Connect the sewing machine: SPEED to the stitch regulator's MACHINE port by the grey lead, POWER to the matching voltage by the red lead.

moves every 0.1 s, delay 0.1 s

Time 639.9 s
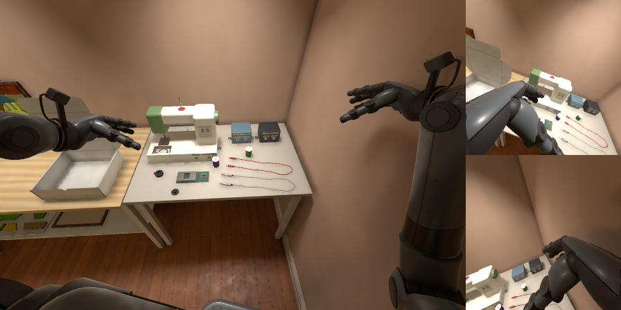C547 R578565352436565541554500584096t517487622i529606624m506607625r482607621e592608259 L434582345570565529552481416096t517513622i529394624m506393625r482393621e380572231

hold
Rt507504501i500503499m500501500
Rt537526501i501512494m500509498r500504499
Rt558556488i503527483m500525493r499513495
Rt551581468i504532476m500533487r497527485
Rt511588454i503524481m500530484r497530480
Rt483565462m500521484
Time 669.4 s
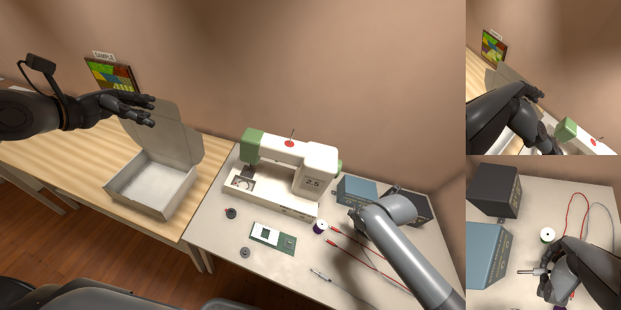C547 R613665323475577558557560444001t515532607i525555609m506545563r486543556e608606222 L452562345585548523534486407096t517513622i529394623m506393625r482393621e380574241

R505518513492503502500
R505517512492503501500t503509497i499491495
R504514510493503501500t503508497i499492496
R504510509495502501500t503509496i499491495
R503505507497501501500t503508497i499492496
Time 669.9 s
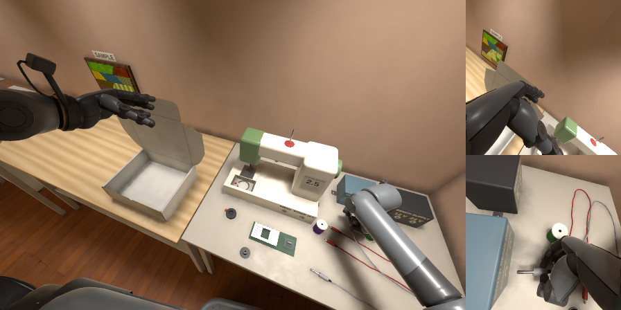C547 R616674329476584548552553433001t515532608i525555609m506545563r486543556e606608235 L452562345585548523534486407096t517513622i529394623m506393625r482393621e380574240

R503501506
R502500506
R502500506
R502499505
R501499504
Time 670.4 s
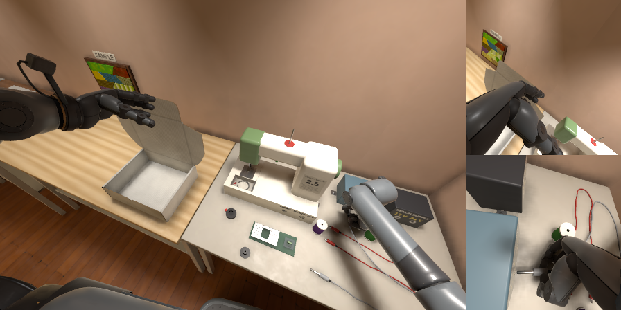C547 R617675332475585547551553432001t515532608i525555610m506545563r486543556e605607239 L452562345585548523534486407096t517513622i529394623m506393625r482393621e380574241

R501500502
R501500501
R500500501
hold
hold
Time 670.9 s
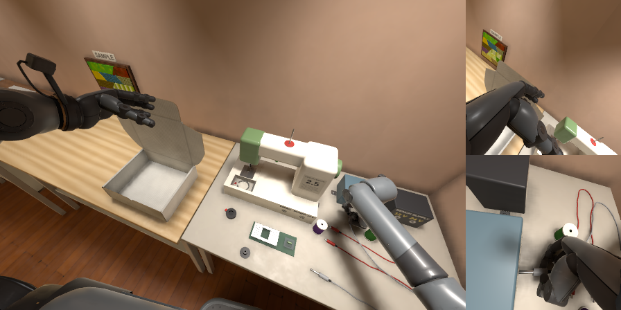C547 R618675333475585547551553432001t515532608i525555610m506545563r486543556e605607240 L452562345585548523534486407096t517513622i529394623m506393625r482393621e380574241

hold
R501500503498503500500t503512495i499489493r500500501
R502500506496506501500t504513494i499488492
R502500508496507502500
R502499507496507502500t504513494
R502498508t505514494i499487492
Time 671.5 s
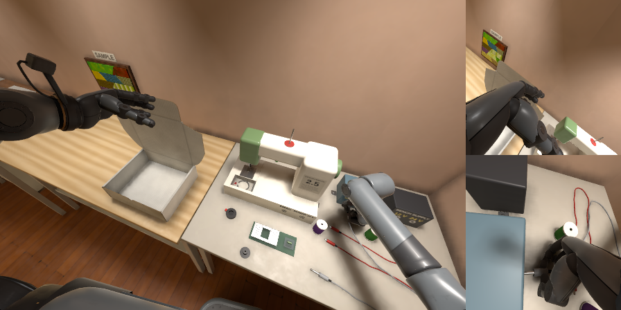C547 R619675335478587545544550425000t514533607i525554609m506545563r486543557e603607246 L452562345585548523534486407096t517513622i529394623m506393625r482393621e380574241

R502499508499502501500t506516493i499485490
R502500507t507519491i499482488
R501500507500501500500t508521489i499480486r500500499
Rt508522488i498478484
Rt509524486i498477481
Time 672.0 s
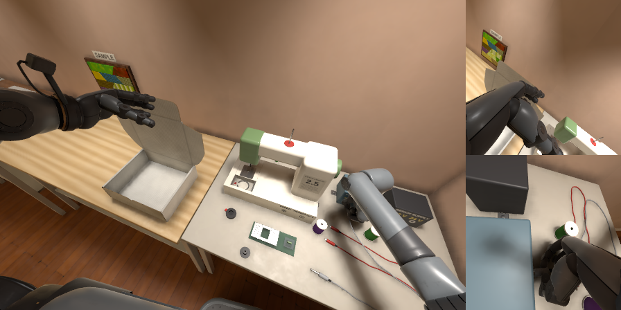C547 R619675338478587544541549423000t513535607i525554609m506545563r486543557e603606250 L452562345585548523534486407096t517513622i529394623m506393625r482393621e380575241

R500500504
hold
R499500504501499500500t508518491i499481487
R500500502504493498500t503506497i500493496
R501501499507488497500t500499500i500499500e509500482
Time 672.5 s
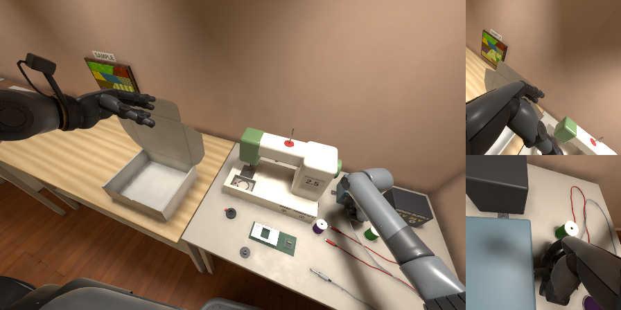C547 R619675338478587544542549424000t512535607i525555609m506545563r486543556e603606248 L452562345585548523534486407096t517513622i529394623m506393625r482393621e380575241

R501501499505491498500t500499500i500501500
R499501499502496499500t500499500i500501500
R498501495501497499500t500499499i500502499
R496501491501495499500t500496500i501503500
R496501491501495500500t500496500i501503500
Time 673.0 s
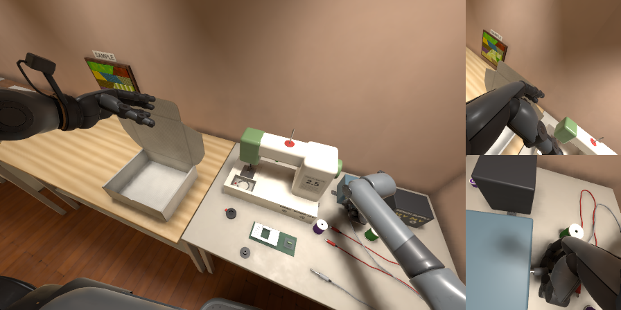C547 R619675336475585547553552433003t512532607i525558609m506545563r486543556e605606241 L452562345585548523534485407096t517513622i529394623m506393625r482393621e380574240

R498500493501496500500t500498500
R499499496t501501500i500503499m500499504r500499503
Rt503502500i500502499m500498507r500499505
Rt504502501m500499508r500499505
Rm500500506r500499505
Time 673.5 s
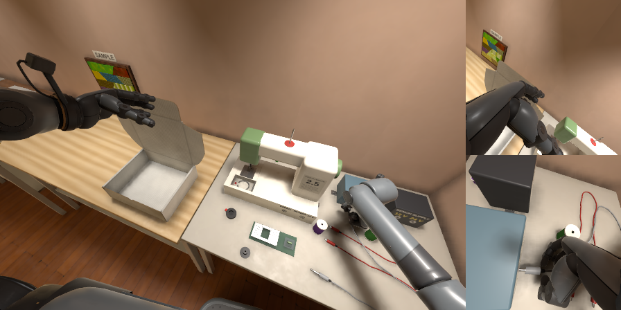C547 R618675333473584546556553436006t514530607i525562609m506543568r487542560e606607239 L452562345585548523534486407096t517513622i529394623m506393625r482393621e380574241

Rm500501505r500499505
Rt502502500i500498500r500499505
Rt501504500i500495500
Rt501504500
R500500500499501500500t500504500i500495500
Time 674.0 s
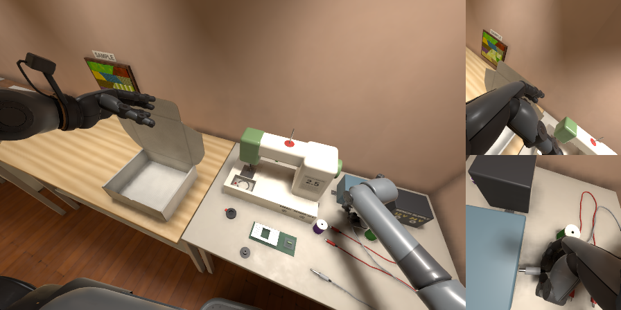C547 R618675333473584546556553436001t517534608i525559609m506544575r487541566e606607239 L452562345585548523534486407096t517513622i529394623m506393625r482393621e380574241

Rt500503500i500495500
Rt500498500i500495500
R500501500500501500500i499495500
R501500501499502501500t501505497i500496497
R501500503t502517492i499488491m500500497r500500497
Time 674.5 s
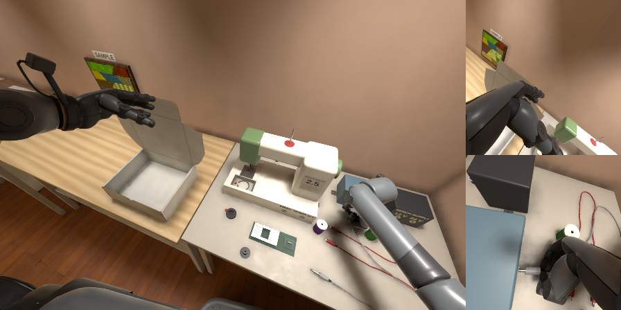C547 R618675333474585546555552435000t517533608i524552609m506544575r487541567e606607240 L452562345585548523534486407096t517513622i529394623m506393625r482393621e380574241

R500499506499502501500t504525486i498481484
R499498508498503500500t505525485i498479483m500500497r500500497
R499497510499502500500m500500497r500500497
R500497511t506521487m500500497r500500497
R501497512i498477481m500500497r500500497 L500501502
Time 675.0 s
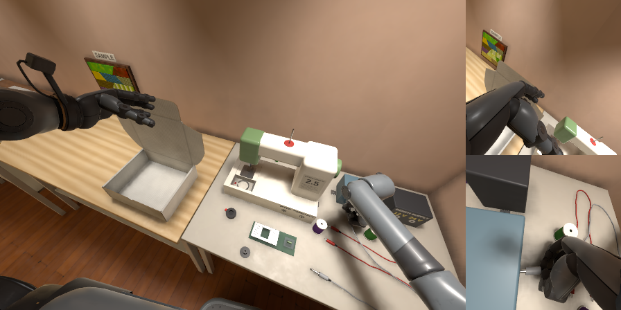C547 R618675335475586544551551430000t516541605i525554609m506544570r487541562e605607244 L452562345585548523534486407096t517513622i529394623m506393625r482393621e380574241

R500496510m500500497r500500497
R499496508
R499497507t505521487m500500497r500501497
hold
Rm500500497
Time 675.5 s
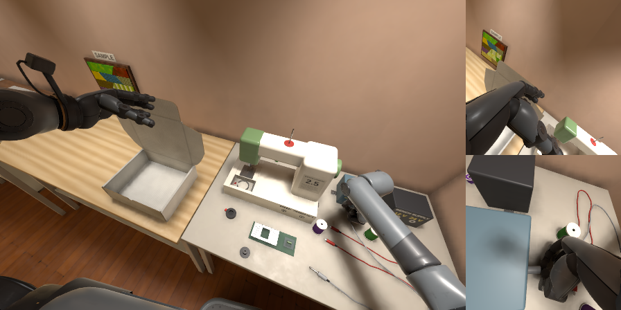C547 R618675337475586544551550430000t516541606i525554610m506544566r487541558e604606246 L452562345585548523534486407096t517513622i529394623m506393625r482393621e380575241

R500498506m500501498r500501499
R500498505
hold
hold
R501498506500499495500 L500500501
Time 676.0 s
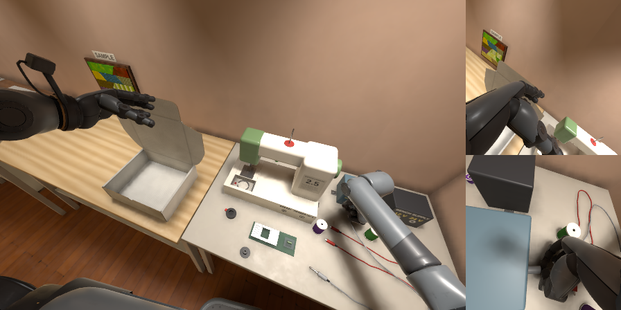C547 R618675337475586544551551430000t516541606i525554610m506545563r486543557e604606246 L452562345585548523534486407096t517513622i529394623m506393625r482393621e380575241

R501498507498499492500
R501497508501499498500
R501497510504499506500
R501498509505499509500
R502499509506499509500
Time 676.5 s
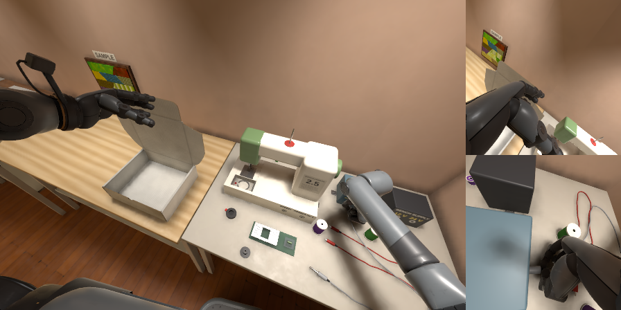C547 R618675337473585544549552430000t516541606i525554610m506545563r486543557e604606247 L452562345585548523534486407096t517513622i529394623m506393625r482393621e380575241

R502499509503499502500
R502498509499499494500
R502498509499499494500
hold
hold
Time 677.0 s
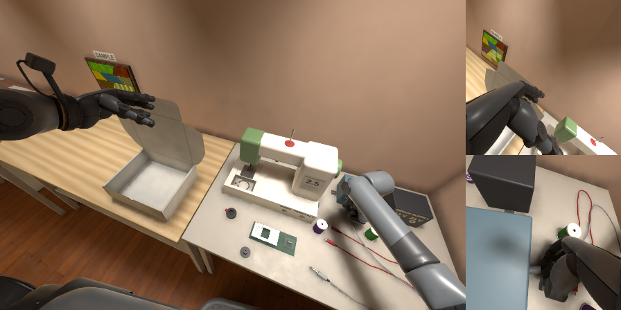C547 R619675337475586544550550430000t516541606i525554610m506545563r486543557e604606247 L452562345585548523534486407096t517513622i529394623m506393625r482393621e380575241

R502499506e503497500
R501499503
R501500500
R500500498
hold
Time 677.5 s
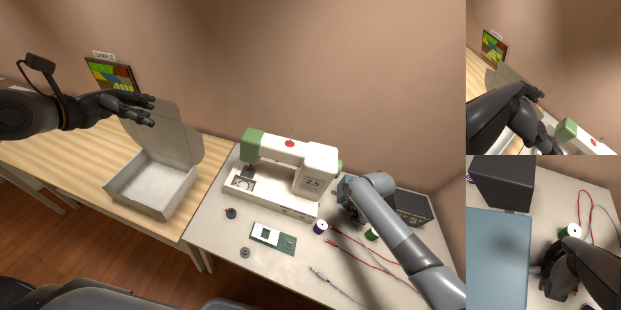C547 R618675336474586545550551431000t516541606i525554610m506545563r486543557e605606244 L452562345585548523534485407096t517513622i529394623m506393625r482393621e380574240

hold
R501500499501498499500t506520487 L501500500
R501500500502496499500t504513492i499484487m500499502r500499502 L501500500
R501500500504495498500t502498500i500500495m500498507r500498506
R501500499505494498500t501487502i501511499m500500508r500499506
R501500499504493498500t501485503i501513500m500501507r500499506
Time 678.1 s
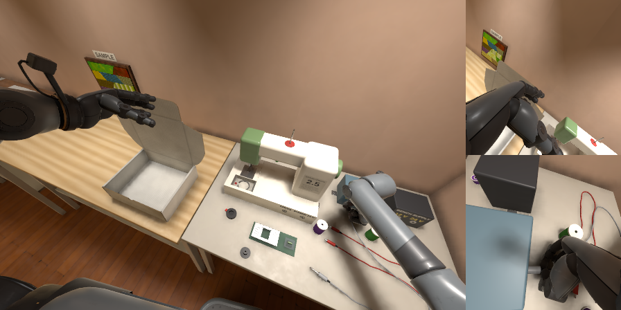C547 R619675336473585546555552435000t517538606i525555608m506543568r487541560e606606242 L452562345585548523534485407096t517513622i529394623m506393625r482393621e380574241

R500500499504493499500t501486503i501512502m500500506r500499505 L500500499
R501498498503496499500t500495500i500505500 L499500500
R502493497t500500499i500501500r500500502
R505487492
R507481487
